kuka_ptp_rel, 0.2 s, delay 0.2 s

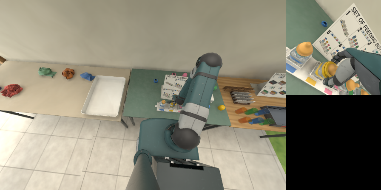R joints 17 62 128 -38 -13, 418 -104 134, -17 -9 -98, 98 -12 -16, 59, tips 15 10 125, 24 84 126, 7 84 126. Torso joints 924. Base. Camera 4 179 1037, 46 4 -88, 9 -100 0

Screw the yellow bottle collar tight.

PTP_REL {A1 -1.33, A2 2.42, A3 1.52, A4 -8.27, A5 -12.59}
